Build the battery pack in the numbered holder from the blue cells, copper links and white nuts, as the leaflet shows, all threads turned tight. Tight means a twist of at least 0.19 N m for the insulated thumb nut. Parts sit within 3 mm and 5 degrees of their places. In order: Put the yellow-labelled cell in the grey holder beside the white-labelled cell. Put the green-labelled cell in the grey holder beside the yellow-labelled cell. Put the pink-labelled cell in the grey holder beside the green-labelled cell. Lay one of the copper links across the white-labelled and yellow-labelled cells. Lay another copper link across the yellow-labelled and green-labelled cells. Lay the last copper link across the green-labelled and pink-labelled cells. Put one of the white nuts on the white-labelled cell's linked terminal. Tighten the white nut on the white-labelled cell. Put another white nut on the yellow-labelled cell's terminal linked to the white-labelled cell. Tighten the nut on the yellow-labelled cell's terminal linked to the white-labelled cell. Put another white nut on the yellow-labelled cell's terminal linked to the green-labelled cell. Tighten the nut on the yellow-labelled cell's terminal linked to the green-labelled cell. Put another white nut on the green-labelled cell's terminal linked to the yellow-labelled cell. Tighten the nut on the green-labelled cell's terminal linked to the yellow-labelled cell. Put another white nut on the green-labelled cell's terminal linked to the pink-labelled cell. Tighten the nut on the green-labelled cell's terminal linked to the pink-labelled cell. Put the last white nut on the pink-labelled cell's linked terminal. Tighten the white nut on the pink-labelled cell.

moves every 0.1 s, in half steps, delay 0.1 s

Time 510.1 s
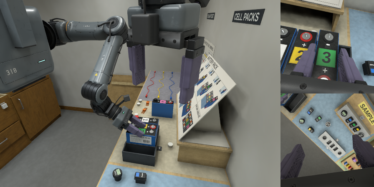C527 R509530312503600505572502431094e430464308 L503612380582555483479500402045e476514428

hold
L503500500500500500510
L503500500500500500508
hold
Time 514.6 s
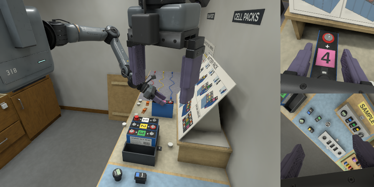C527 R509530312503600505572502431094e431464308 L537616451582555482478500403057e453527517

hold
L500500500
hold
hold
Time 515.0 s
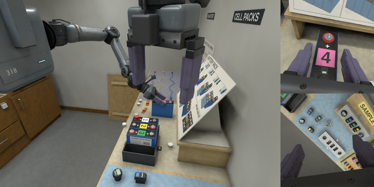C527 R509530312503600505572502431094e431464308 L536616451581555482478500403053e453527517

hold
hold
hold
L499472498e483496517
L499440498e468486531
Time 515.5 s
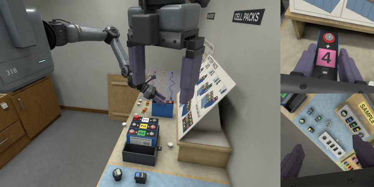C527 R509530312503600505572502431094e431464308 L536616451581555482478501403045e453527517

L507400497
L509378493
L500370484
L495374478
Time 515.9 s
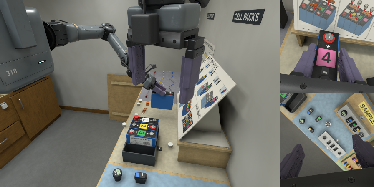C527 R509530312503600505572502431094e431465308 L535598450580557482478501403045e446522523

L490382462
L483394447e514464489
L474424426
L467452411
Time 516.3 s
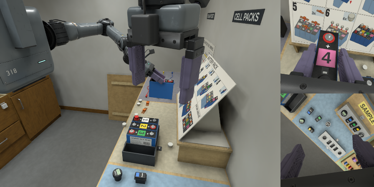C527 R509530312503600505572502431094e431464308 L531576441581557482478501403045e445515524

L458472400
L459476397498498497500
L459478394e584472387
L458478393e580460367
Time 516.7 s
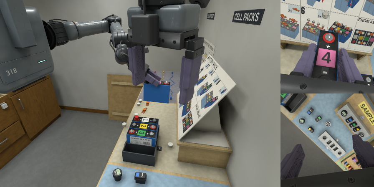C527 R509530312503600505572502431094e431464308 L522573420581556483479501402045e460511509

L457478396e569454350
L457480396e551440336
L456480394e527420325
L457480396e500410324
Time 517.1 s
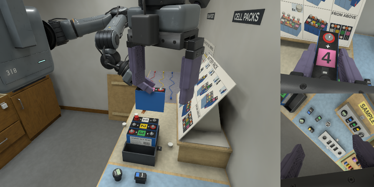C527 R509530312503600505572502431094e431464308 L513571398581556482478501402045e476501478

L457486398e476418329
L458498406e459432340
L463528419e455464354
L471560438e470512383
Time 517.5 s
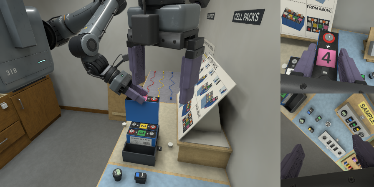C527 R509530312503600505572502431094e431464308 L504571376581555482479500402045e473485441

L482580461500500500500e488552415
L491582479e500562446
L497572493e504558466
L497558500e502548478
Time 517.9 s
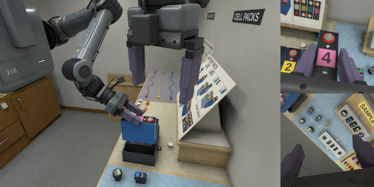C527 R509530312503600505572502431094e431464308 L500589368582555483479500402045e469492421

L500548503e502540483
L501538502e502530490
L501520502e501516494
hold
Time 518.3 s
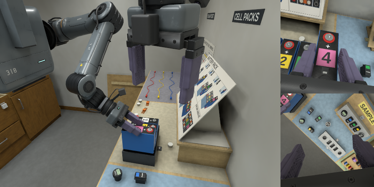C527 R509530312503600505572502431094e431464308 L500599368581555483479500402045e470502417

hold
L500494500
hold
hold
L502494499
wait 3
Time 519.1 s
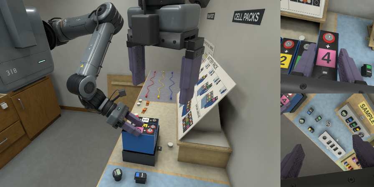C527 R509530312503600505572502431094e431464308 L500600368581556483479500402045e470502417

hold
L503496500
L501500502500498497500
L501504502
L499506498499500498500
L503504500
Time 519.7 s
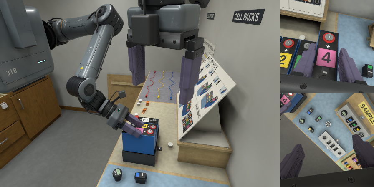C527 R509530312503600505572502431094e431464308 L500601368582555483480500402045e470504416

L500504500
L500506500
L500506500
L500504500e505512506
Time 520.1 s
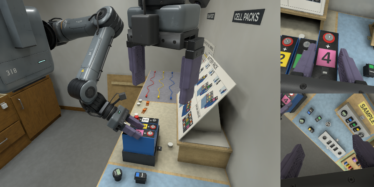C527 R509530312503600505572502431094e431464308 L501604368582555483480500402045e470505416

L500504500e509520511
L500506500e509524511
L500506500
L500504500
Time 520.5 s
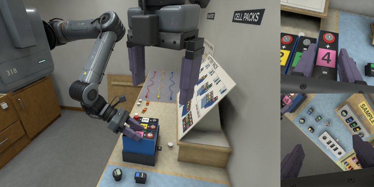C527 R509530312503600505572502431094e431464308 L501606368582555483480500402045e472510417

L500504500
L500506500
L500506500
L500506500
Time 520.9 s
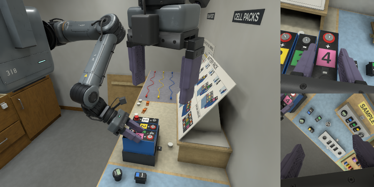C527 R509530312503600505572502431094e431464308 L501608368582555483480500402045e472512417

L502506499
L502504499e505514506
L500504500e507520512
L500504500e507520512
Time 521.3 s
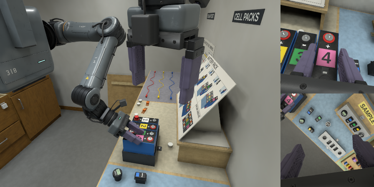C527 R509530312503600505572502431094e431464308 L501611368582555483479500402045e472514418

Re500502500 L500504500e505514509
hold
hold
hold
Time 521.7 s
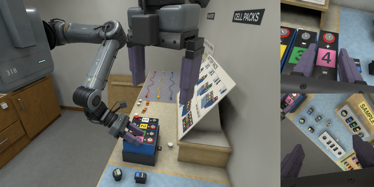C527 R509530312503600505572502431094e431464308 L501612368582555483479500402045e473517420

L503498500500500500510
L503498500500500500508
hold
hold
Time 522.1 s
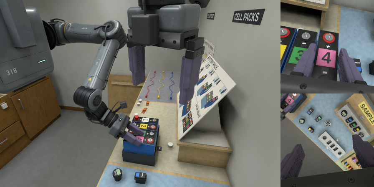C527 R509530312503600505572502431094e431464308 L501612368581556483479500402046e473517420

hold
L496504501
hold
hold
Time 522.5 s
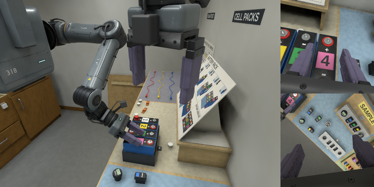C527 R509530312503600505572502431094e431464308 L501612368582555483479500402053e473517420

hold
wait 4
L500486503
L499474508500502500486
L499472534500506500500
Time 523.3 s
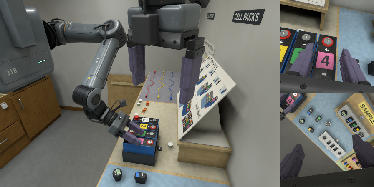C527 R509530312503600505572502431094e431464308 L501610368582555483479500402053e473517420

L499478562501508502500
L499482585502512503500e527460591
L499484595501516504500e531462631
L498486591500514503500e516456636
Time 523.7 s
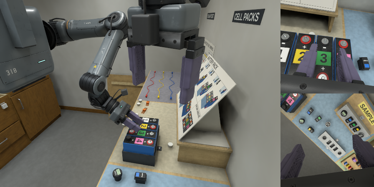C527 R509530312503600505572502431094e431464308 L500605386579557476470501405039e479507441

L497488579500512503500e500440605
L497490567501512502500e488432578
L497492554501510502500e489474608
L496494539498508501500e486526652
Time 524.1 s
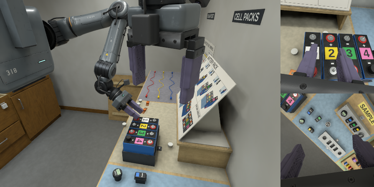C527 R509530312503600506572502431094e431464308 L499603400576558470463501407039e478498457

L498494535498506501500e475558664
L502492534500506500500e465560638
L502490534500508500500e458544608
L502500547500510500500e445546608
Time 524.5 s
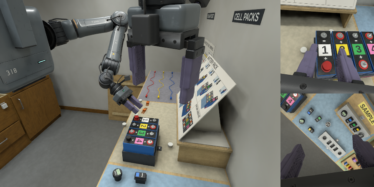C527 R509530312503600506572502431094e431465308 L499602408574559467459500409039e473508489

L499512570499512498500e425558624
L498536571499512498500e423564602
L500566551499510498500e443574561
L501592527e471586521
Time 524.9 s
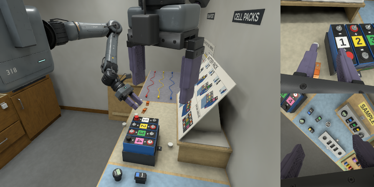C527 R509530313503600506572502431094e431464308 L499607422571558461452500412039e458519512

L499602511e488592494
L500592500e495582484
L499572498e494560487
L500544500e495536491
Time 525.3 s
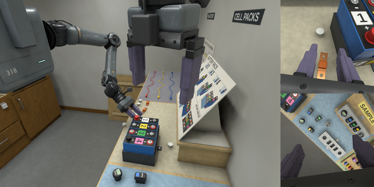C527 R509530312503600505572502431094e431465308 L499627424571558460451500413039e454537513

L500518500e498514497
Le499506498
hold
hold
L501514502e496512498
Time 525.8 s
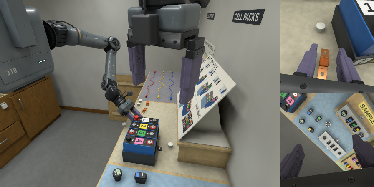C527 R509530312503600505572502431094e431465308 L498631424571558460451500413039e453542512

L503530500e490526498
L500534500e492526496
L500526500e493522495
L501514502
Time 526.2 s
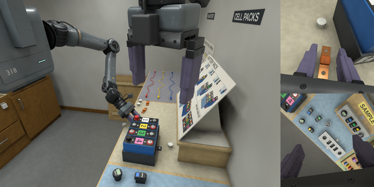C527 R509530312503600505572502431094e431465308 L499636424571558460451500413039e452546512

L500506500
hold
L499500498501500502477
hold
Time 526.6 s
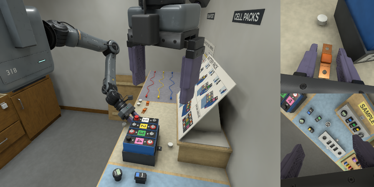C527 R509530312503600505572502431094e431465308 L499638424571558460451500413039e451548511

hold
hold
hold
hold
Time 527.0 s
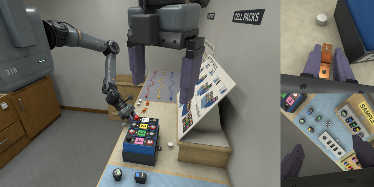C527 R509530312503600505572502431094e431465308 L499638424571559461451500413020e451548511

hold
L500500500500500500494
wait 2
L500472500e483494521
L500440500e475478536
L503414500500504500500
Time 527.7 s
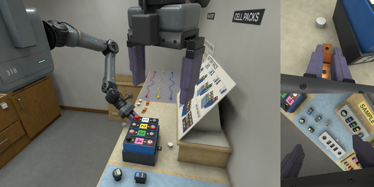C527 R509530312503600505572502431094e431465308 L499634424571559461451500413020e450547513

L505396493499508498500
L507392489500512500500
L509392483500518500500
L517396471500532500500
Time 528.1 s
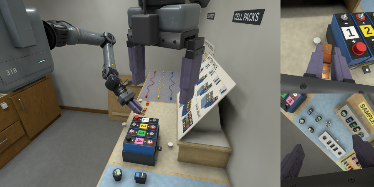C527 R509530312503600506572502431094e431465308 L500612422568559456445500416020e445537522

L523408458500546500500
L527440448500560500500e518462493
L530474438500572500500e546474468
L533504435500578500500
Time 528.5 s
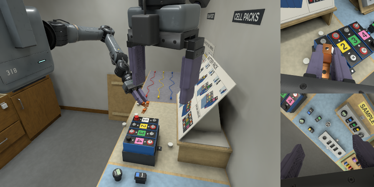C527 R509530312503600505572502431094e431465308 L505596412547558433418501443020e444526524

L532524438501578502500
L530536438500578503500
L528540442498574501500
L520540458500556500500
